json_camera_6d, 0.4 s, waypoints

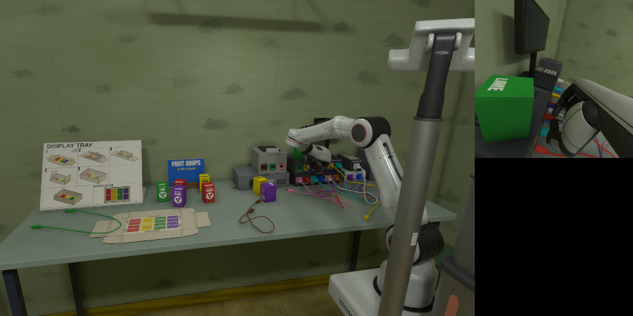R 420 60 1528, 9 75 66, 97 -21 10, 0, tips 22 52 153, 26 80 157, 9 64 89, -14 62 79, -31 60 72. Base. Camera 1391, 1 -96 -27
{"arm": {"position": [0.420, 0.060, 1.528], "rotation": [-0.213, -0.630, 0.747, 0.973, -0.207, 0.102], "gripper": 0.000, "thumb": [0.022, 0.052, 0.153], "index": [0.026, 0.080, 0.157], "middle": [0.009, 0.064, 0.089], "ring": [-0.014, 0.062, 0.079], "little": [-0.031, 0.060, 0.072]}, "base": [0.000, 0.000, 0.000]}

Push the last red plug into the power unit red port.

{"arm": {"position": [0.419, 0.058, 1.533], "rotation": [-0.249, -0.617, 0.747, 0.964, -0.229, 0.133], "gripper": 0.000, "thumb": [0.022, 0.051, 0.153], "index": [0.026, 0.081, 0.157], "middle": [0.009, 0.064, 0.089], "ring": [-0.015, 0.062, 0.079], "little": [-0.031, 0.060, 0.073]}, "base": [0.000, 0.000, 0.000]}
